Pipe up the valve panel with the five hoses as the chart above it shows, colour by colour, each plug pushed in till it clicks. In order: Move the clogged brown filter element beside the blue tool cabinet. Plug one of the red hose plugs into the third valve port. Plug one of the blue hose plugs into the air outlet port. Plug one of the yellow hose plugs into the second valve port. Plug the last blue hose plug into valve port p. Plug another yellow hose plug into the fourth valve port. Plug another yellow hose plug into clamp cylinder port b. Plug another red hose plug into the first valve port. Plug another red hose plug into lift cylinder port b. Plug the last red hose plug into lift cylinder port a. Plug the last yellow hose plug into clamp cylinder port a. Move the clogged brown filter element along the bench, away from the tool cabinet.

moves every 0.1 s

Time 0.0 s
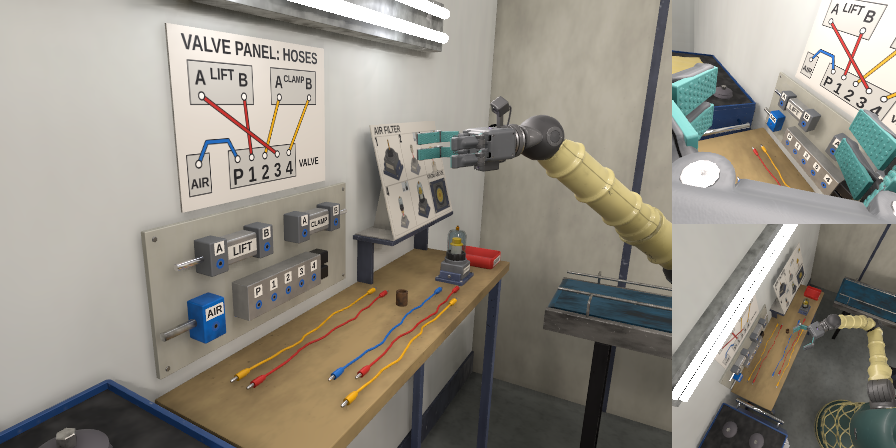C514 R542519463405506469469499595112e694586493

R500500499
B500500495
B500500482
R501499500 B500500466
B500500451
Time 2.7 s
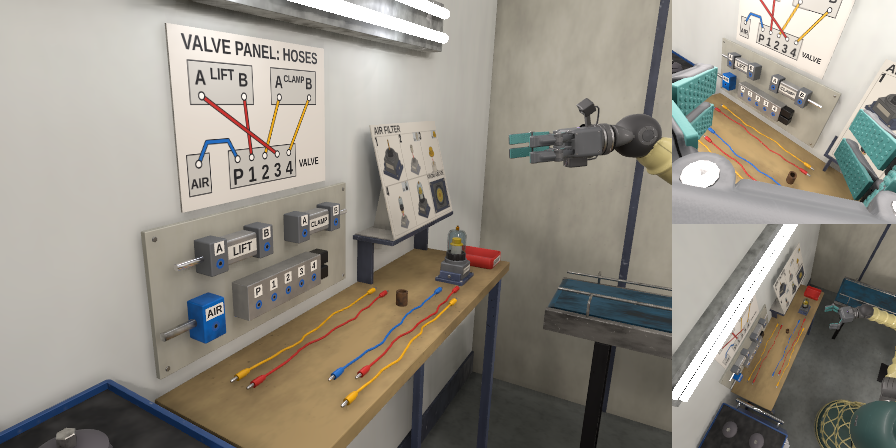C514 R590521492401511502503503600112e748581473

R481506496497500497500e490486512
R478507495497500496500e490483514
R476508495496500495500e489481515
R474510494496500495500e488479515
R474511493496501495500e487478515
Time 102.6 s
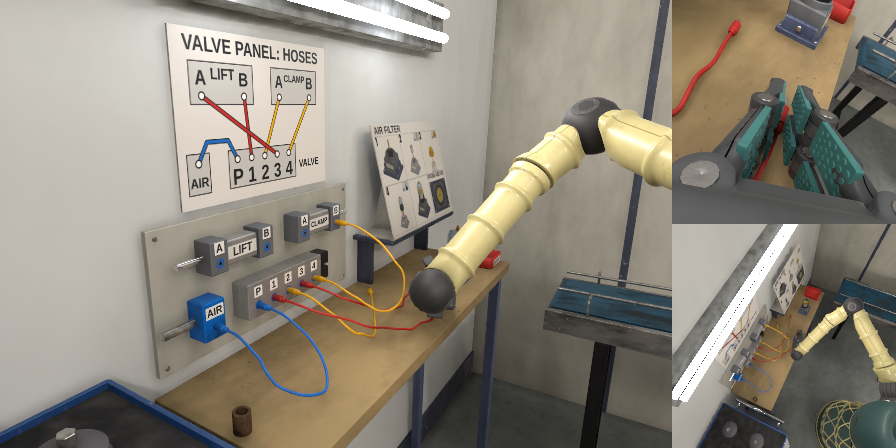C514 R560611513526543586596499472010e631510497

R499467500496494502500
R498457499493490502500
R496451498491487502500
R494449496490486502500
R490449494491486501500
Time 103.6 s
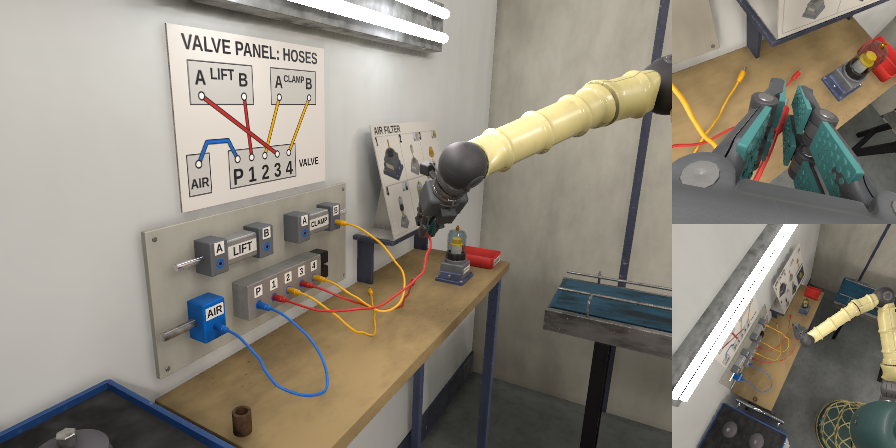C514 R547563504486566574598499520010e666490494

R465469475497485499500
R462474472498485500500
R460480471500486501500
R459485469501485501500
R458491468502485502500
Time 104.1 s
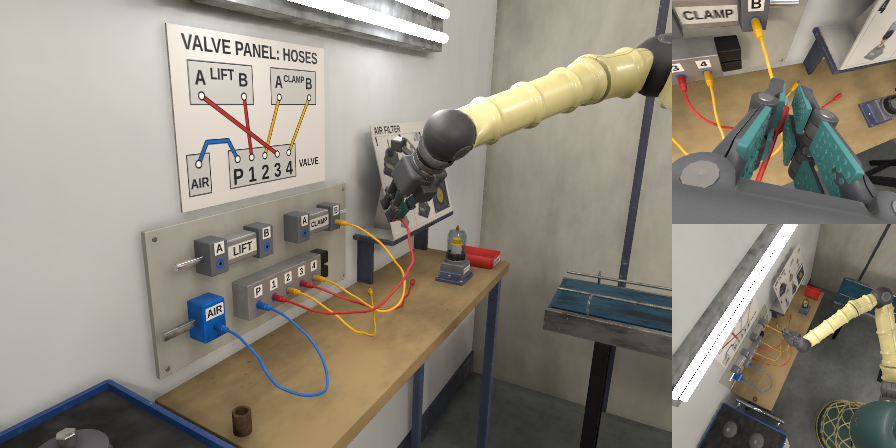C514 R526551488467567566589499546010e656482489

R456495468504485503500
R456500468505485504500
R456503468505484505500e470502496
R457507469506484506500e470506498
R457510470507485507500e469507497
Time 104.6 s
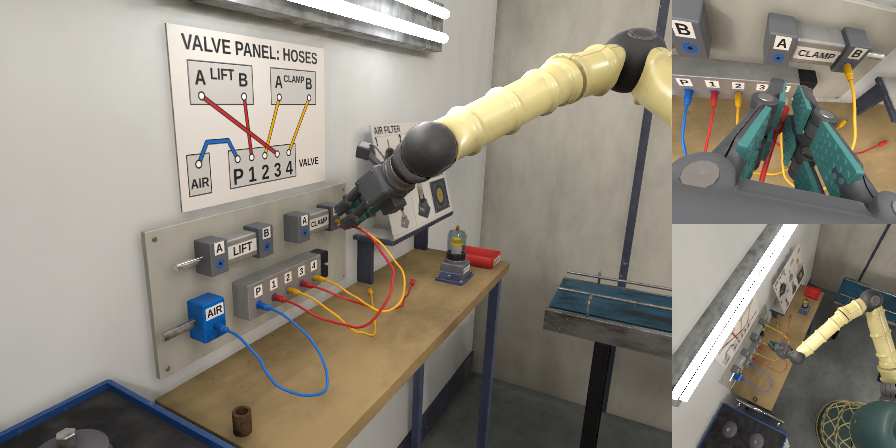C514 R502552471444557560573499569010e639480486

R457513471507485508500
R456515473506485508500
R458516478505487508500
R461516484504490507500
R469514491503493505500
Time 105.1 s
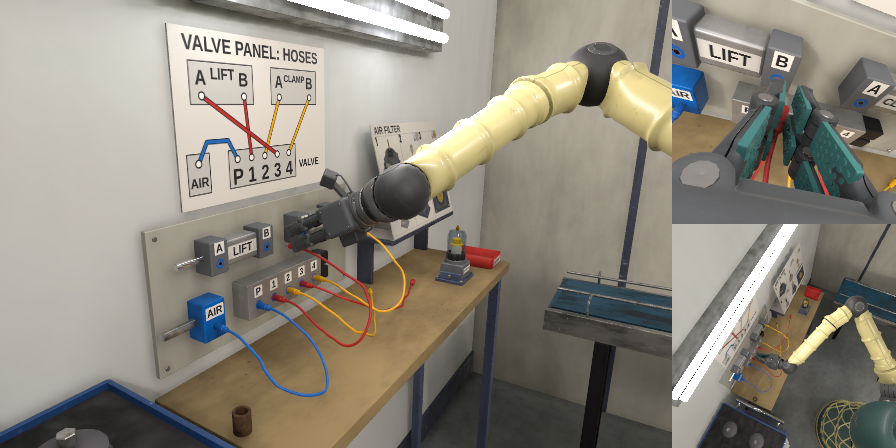C514 R482559459426545551556499583010e622486483

R479510498
R491505500
R498502500
hold
hold
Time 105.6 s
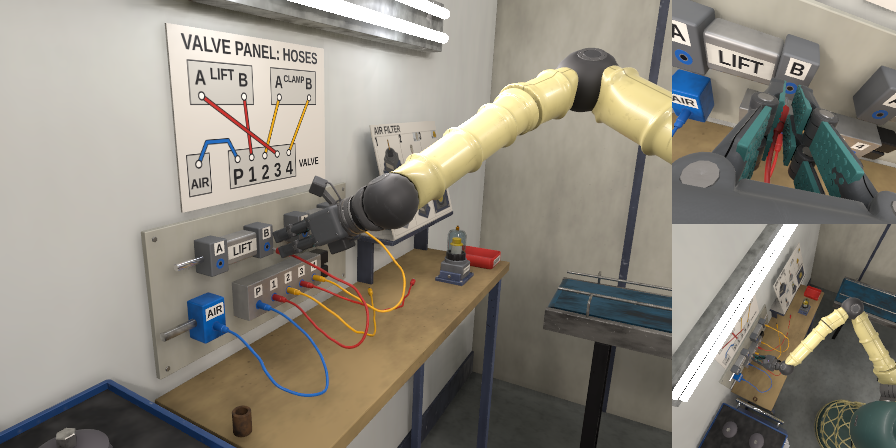C514 R476561458424542549554499584010e617489483

hold
hold
R501500501
hold
R499499501500498500500
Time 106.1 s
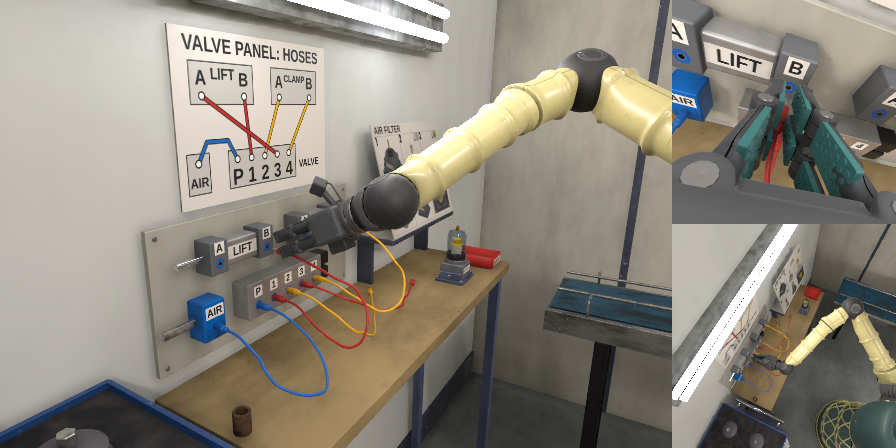C514 R476561459424543549554499584010e618489483

R497498503500497500500
R496498504500497500500
R496498504500497499500
R497498504500497499500
R497498503499498500500
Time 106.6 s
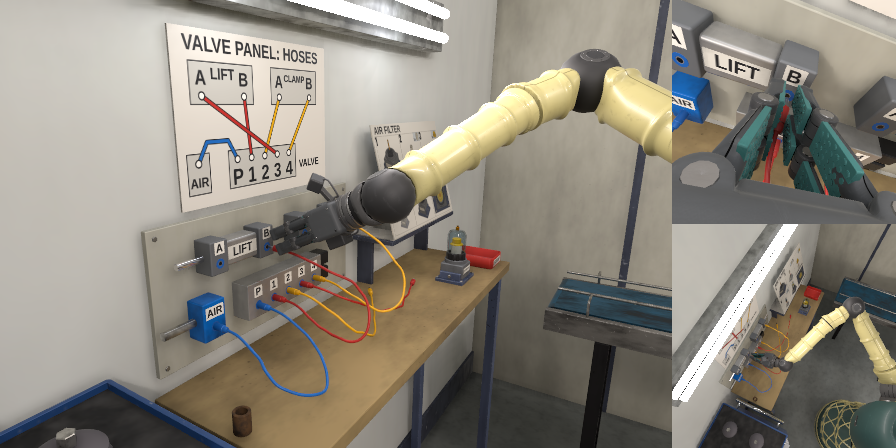C514 R474561461422543544549499587010e620489484

R496499503
R495500503500499500500
R495500502
R495499503
R495499503
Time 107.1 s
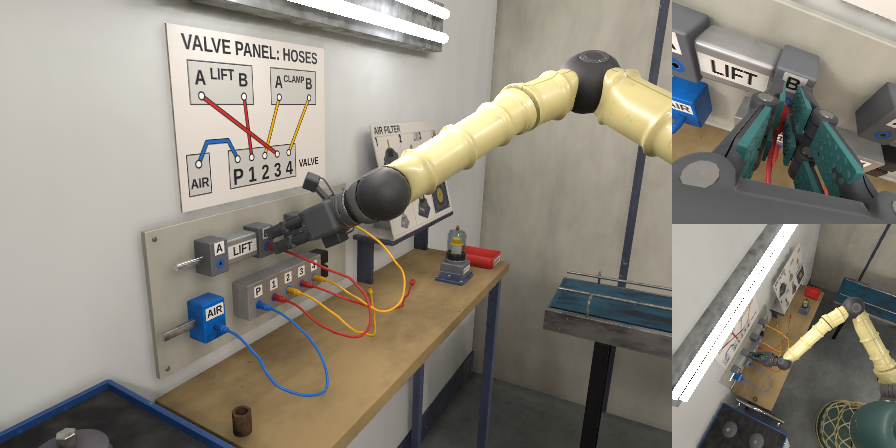C514 R472561462421544543548499588010e619490484

R494499504
R493500503
R493500503
R492500504
R491500505
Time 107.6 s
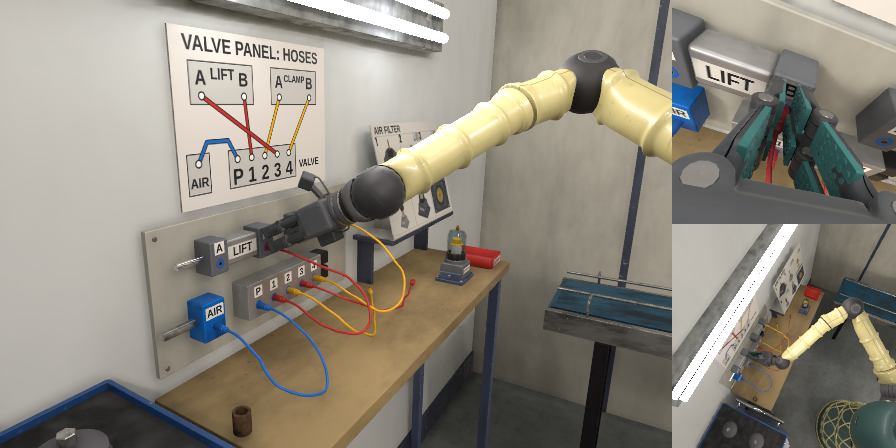C514 R470560464422545543548499588010e618490484

R492500504
hold
R492500504
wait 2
R494500502
R496500501
R499500499
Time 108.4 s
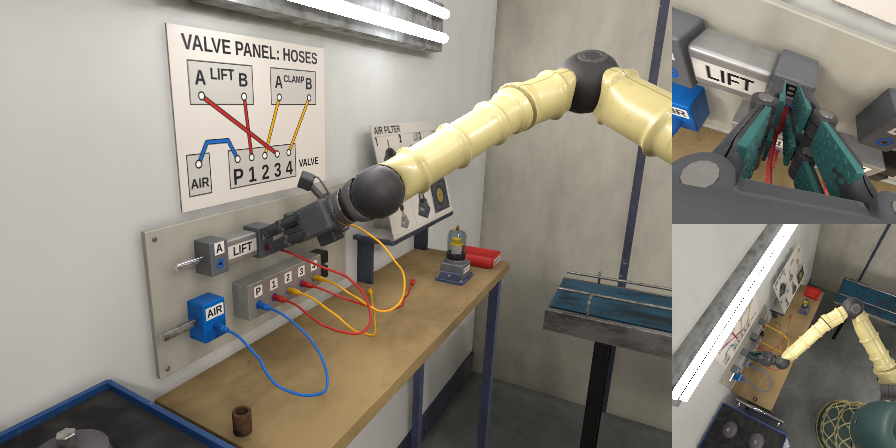C514 R470560464422545543548499588010e618489484

R501500498
hold
R501500498
hold
hold
R500500499500500500514
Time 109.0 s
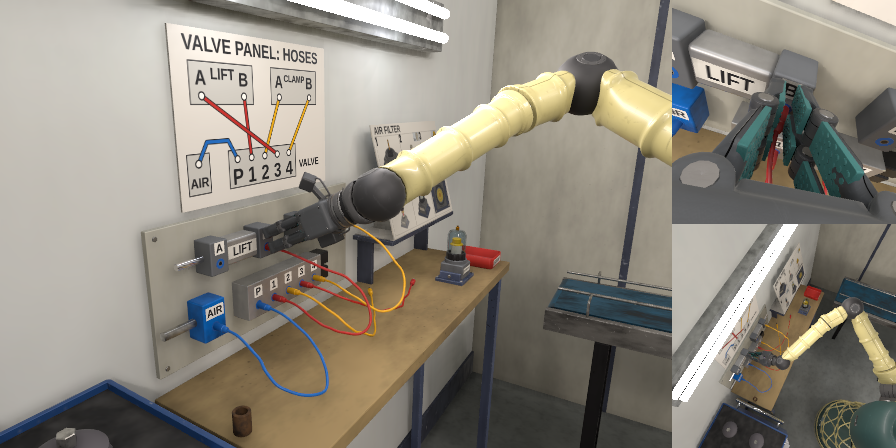C514 R470561463421543544548499588010e618490484

hold
hold
hold
R500499500
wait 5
R499500499
hold
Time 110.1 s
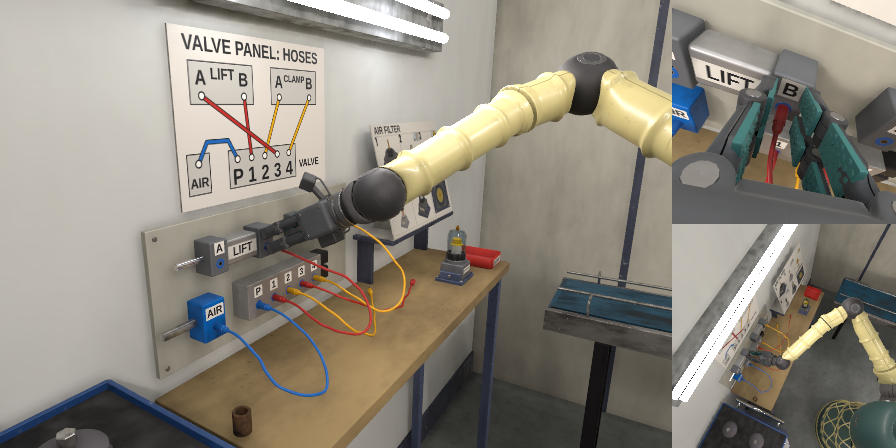C514 R470561463421543544548499588024e618490484

hold
R499500498
hold
R500498499
R504493498500501499500
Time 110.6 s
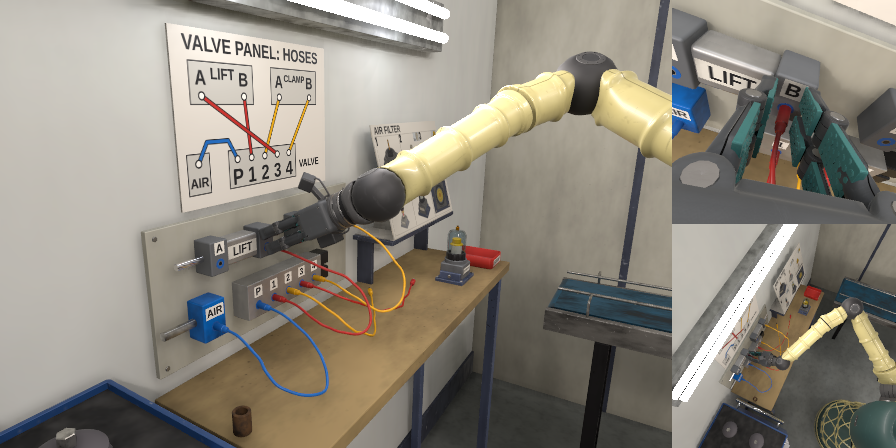C514 R470560463421543544548499588024e618490484

R511486496499502498508
R523479497497504496500
R535475502496508494500
R543478510495511492500
R547486518494513491500
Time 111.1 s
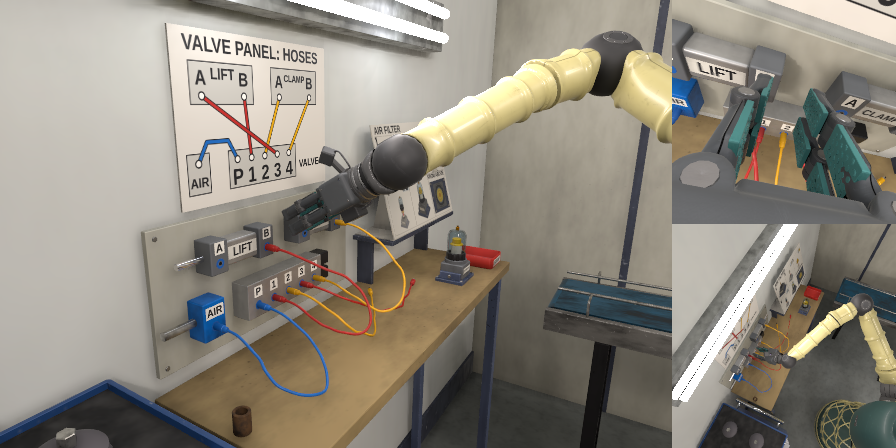C514 R485550464430552550558500582032e629480483

R547494524493513491500
R546500528493514492500
R545504530494514494500
R544507532495514495500
R543510533496514496500
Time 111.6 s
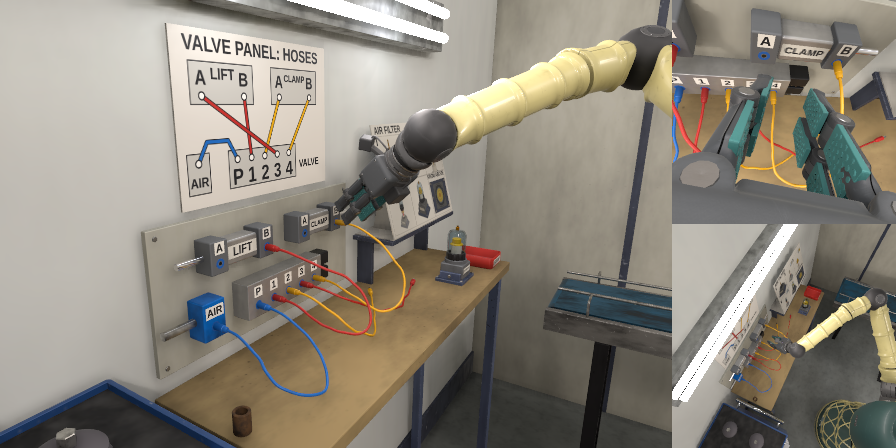C514 R509550480450565558576500565032e647479487

R542513534498514497500
R540515534499514498500
R538516534501514500500
R538519536503514501500
R536521536504514501500
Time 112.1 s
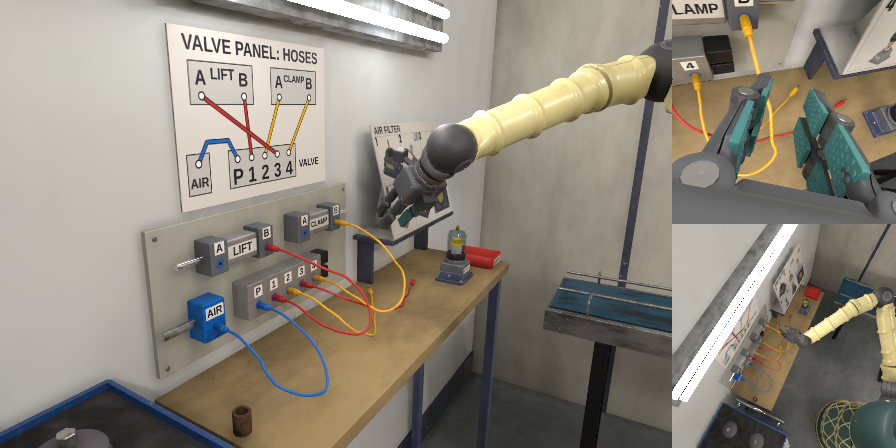C514 R531558499466566567590500544032e662485492

R534523536505515502500
R532525537507515502500
R530527537509514502500
R528529537511514502500
R523531537512514502500
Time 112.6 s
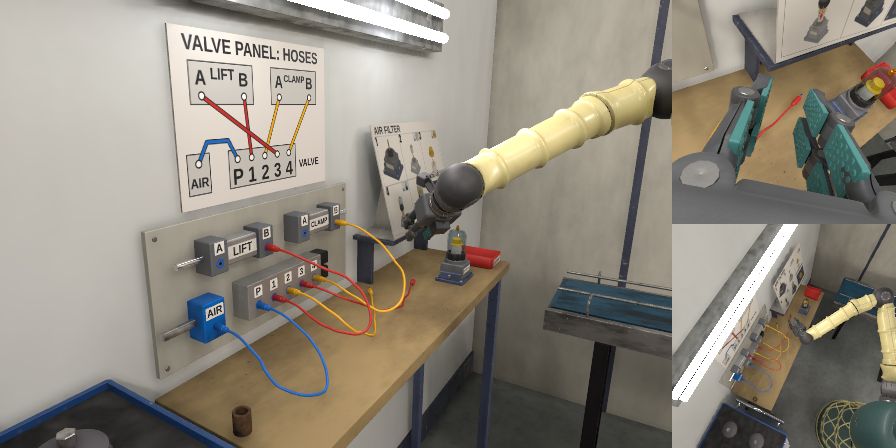C514 R548572519483555582598500520032e666493496

R519534538512514501500
R514535537510511500500
R510537537507507500500
R504538537504504501500
R497539535
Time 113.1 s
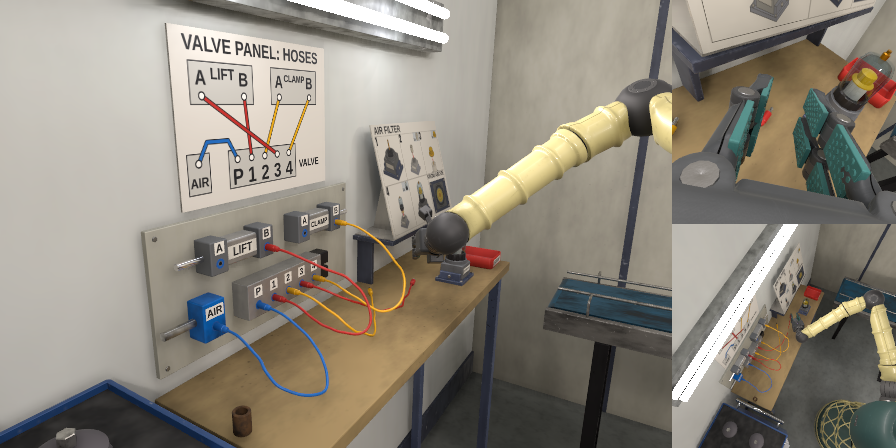C514 R554589538497542591600500504032e657503499

R490538531
R486534527
R487525519
R491517512
R496508505
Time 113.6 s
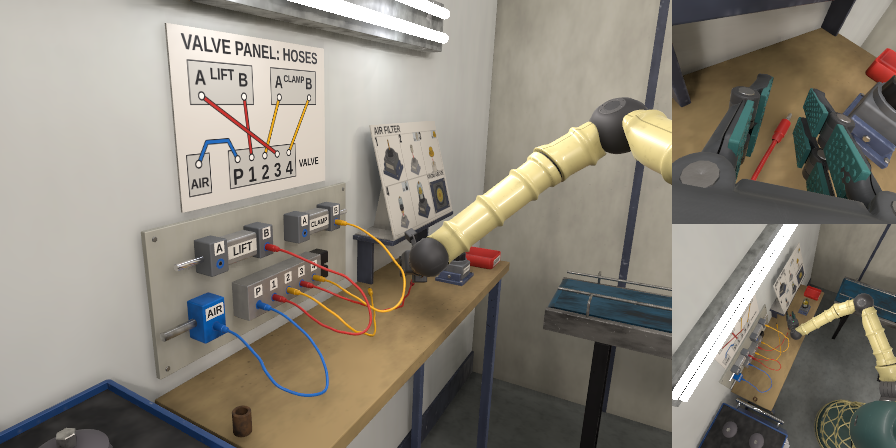C514 R549606552497541591600500503032e647511501

R498502501
hold
hold
R502503500500500499494
R505506501
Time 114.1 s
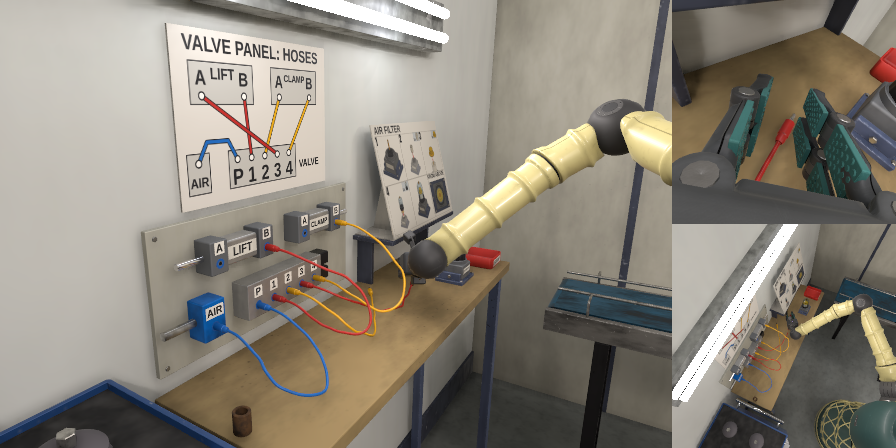C514 R548608553497541591600500503031e646511501

R505509501500500499500
R504511501
R502509500
R501506500
hold
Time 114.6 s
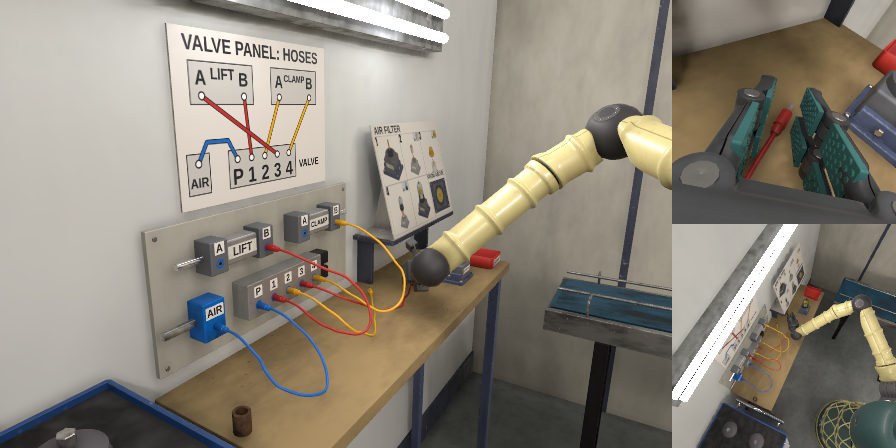C514 R550613554497541591600499503026e646514502

hold
R500500499500500500474
R500500499
hold
hold
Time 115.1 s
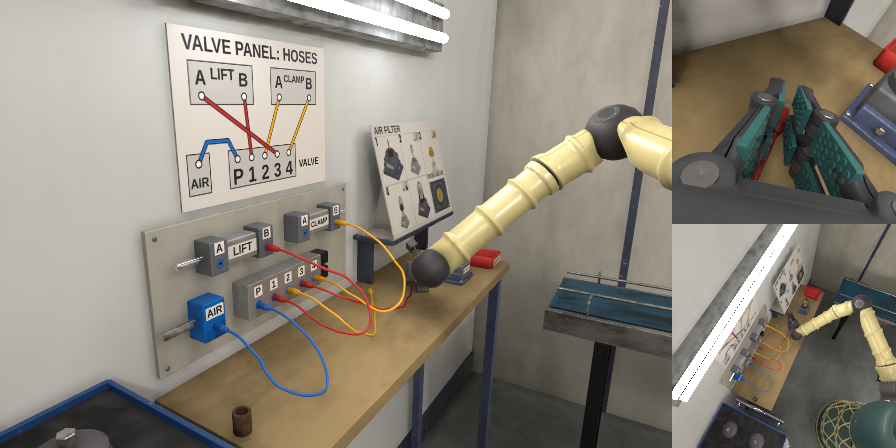C514 R550614554497541591600499503011e646514502

hold
R499499499
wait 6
R501499499
hold
R500499500
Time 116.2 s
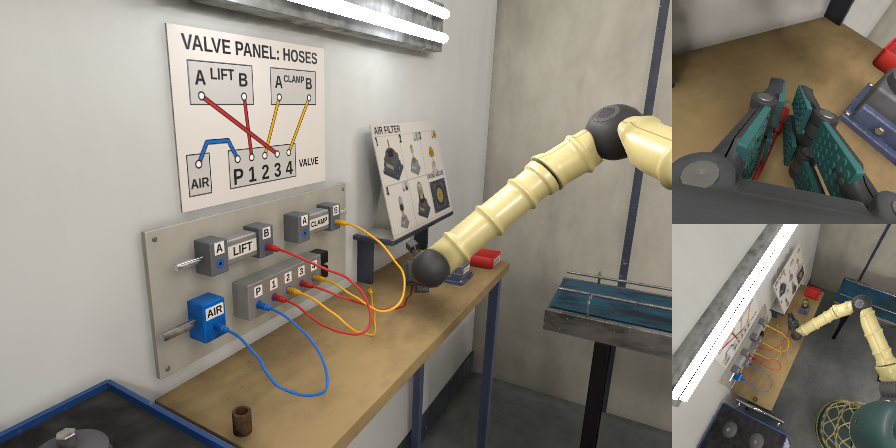C514 R550613554497541591600499503011e646514502

hold
hold
R504493495
R509485490
R513474482
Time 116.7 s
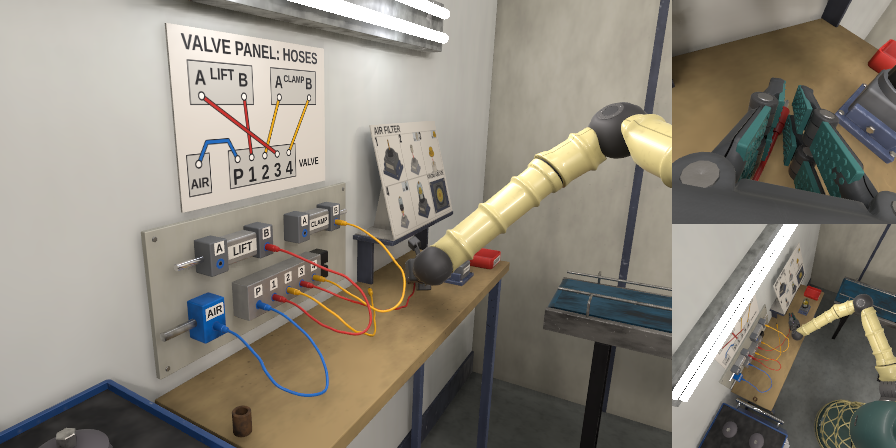C514 R552611552497542591600499504011e649512502

R513466474
R508461467499500500500
R501461464498499499500
R494463462496497499500
R489465461494494499500
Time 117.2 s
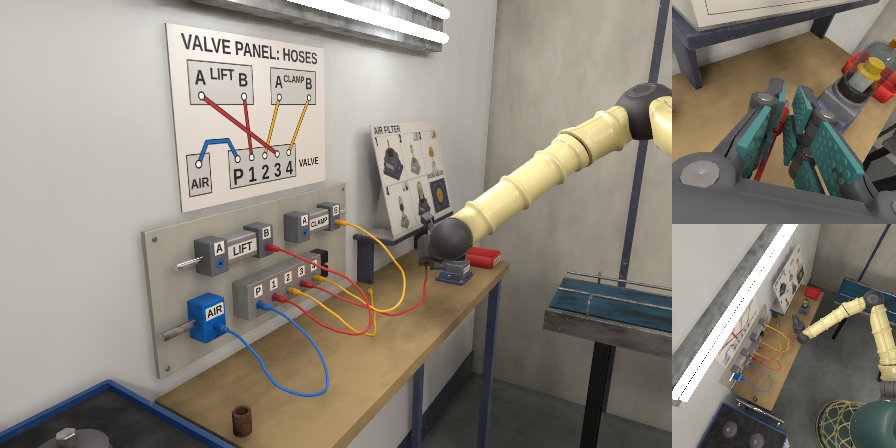C514 R555591535495545589600499507011e660502499

R485467460492492499500
R480469460491491499500
R475472460490490498500
R472474459490489498500
R470475460492489498500
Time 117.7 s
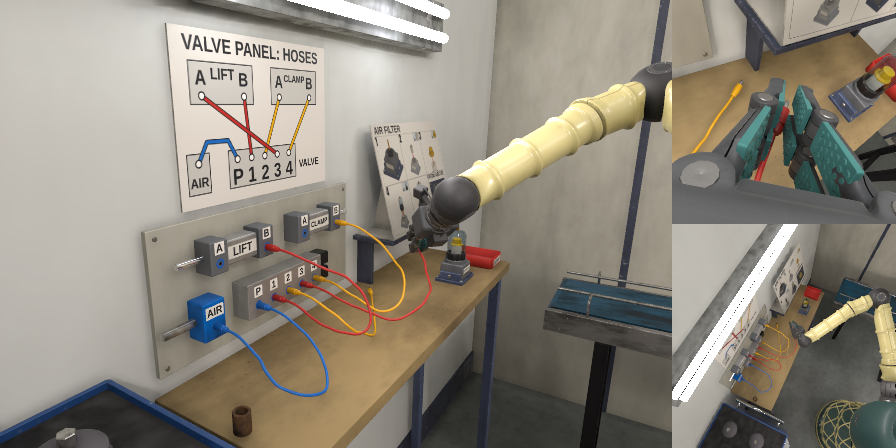C514 R544575513482559579597498524011e662493496

R469477460493490498500
R467479460494490498500
R466480460495489499500
R465481460496489499500
R465483461497490499500
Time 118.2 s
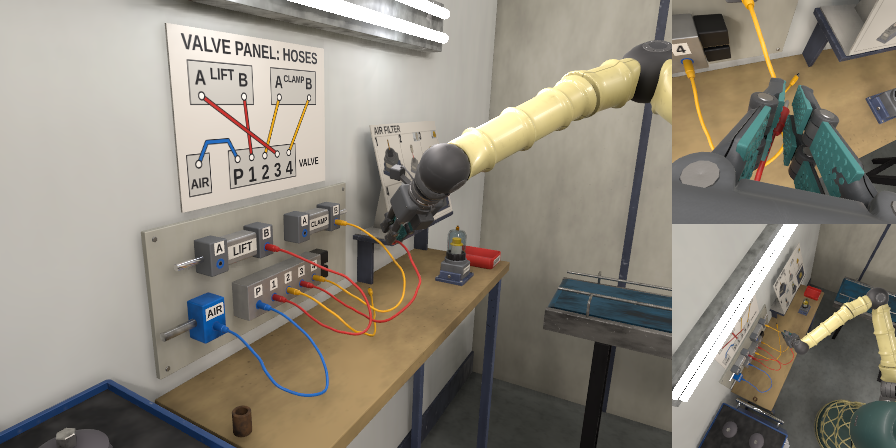C514 R527564491470567568591498542011e651484490

R463485461498490500500
R463486461500489500500
R463487461501489501500
R463488462502489502500
R462489463503490503500
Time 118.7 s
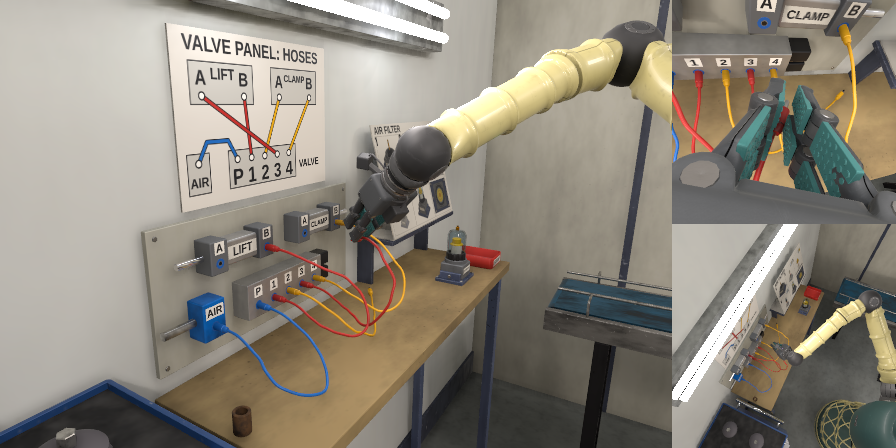C514 R507557470457566561581498559011e635476482

R461490463503490504500
R460491462504489504500
R461494464505489505500
R460496464506489507500
R459498465506490507500
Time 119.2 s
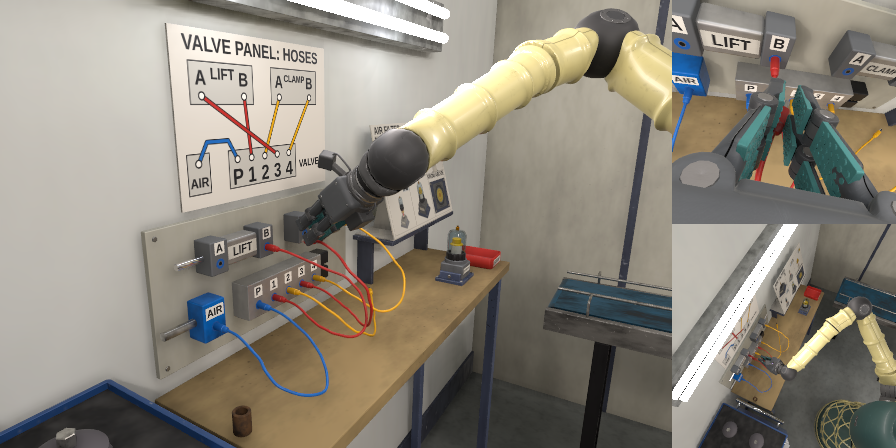C514 R485553450441557557568498573011e617474473

R457502467506490508500
R457506470506490508500
R458513476505491507500
R462518482503493506500
R473519491502496504500
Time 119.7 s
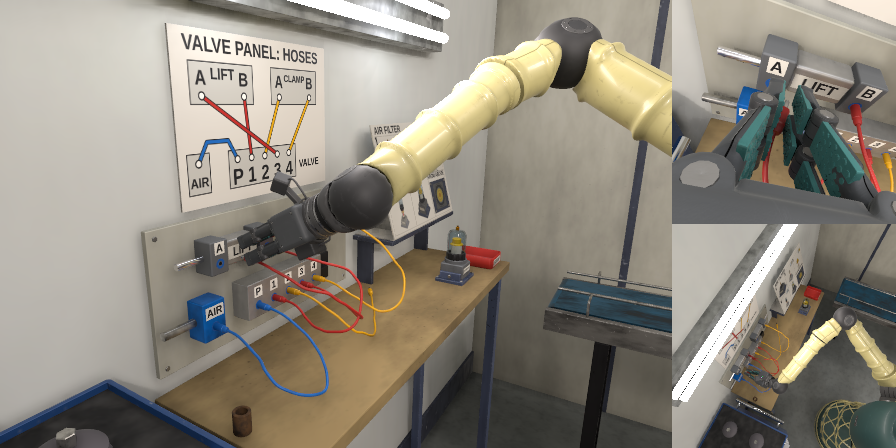C514 R463558434426544550556499583011e597480465

R485516499
R495509502
hold
hold
hold
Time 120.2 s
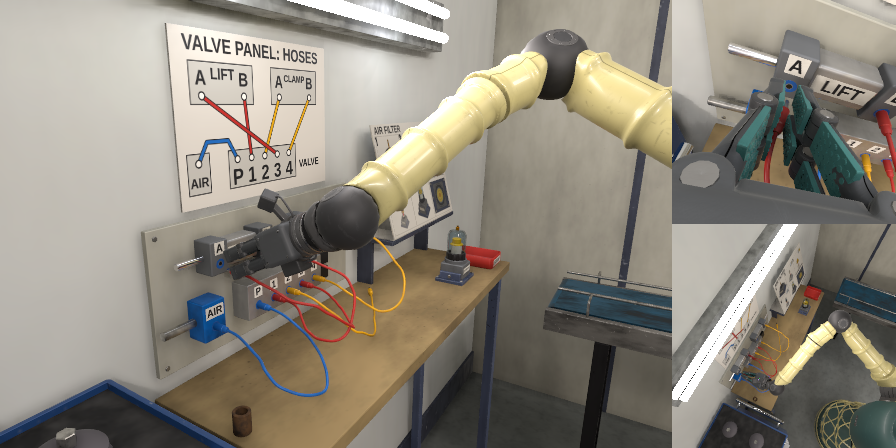C514 R459562434425543550555499584011e593483464

hold
hold
R500500501
hold
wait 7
R499498499500499500500
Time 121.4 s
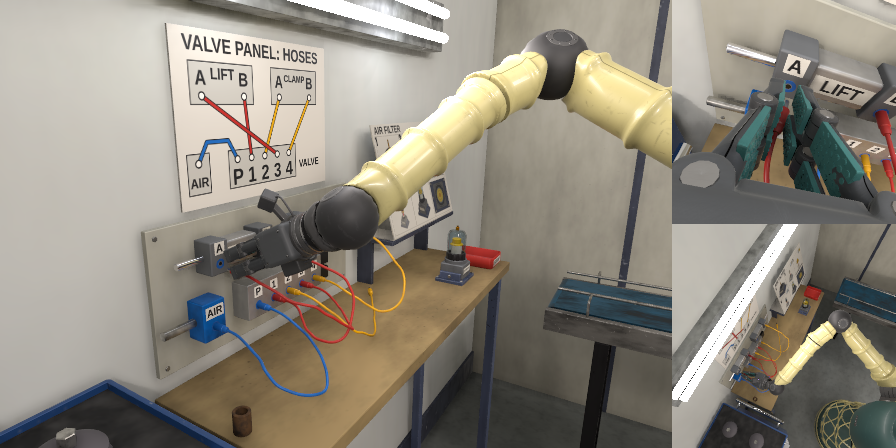C514 R459563434425543550555499584011e593483464

R498497501500498501500
R497496502501498501500
R497496503501497501500
R497496503
R497497503500498500500
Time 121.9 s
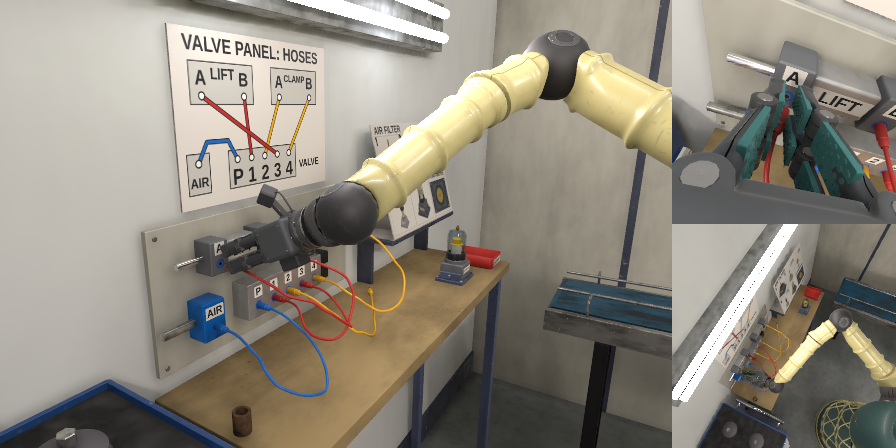C514 R457561436422542547551498586011e595483466

R496498503
R496499502
R496499503
R496499503
R495499504
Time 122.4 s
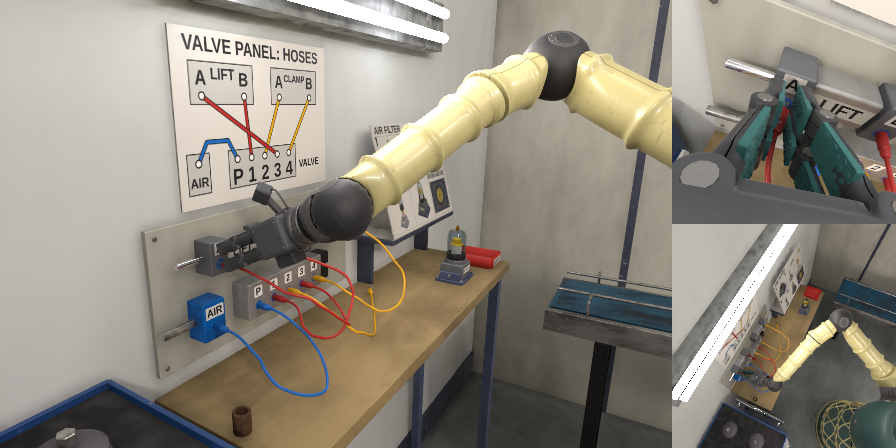C514 R455560437422542546550498587011e595484466

R494500505
R494500505
R494500505
R493500506
R491500507
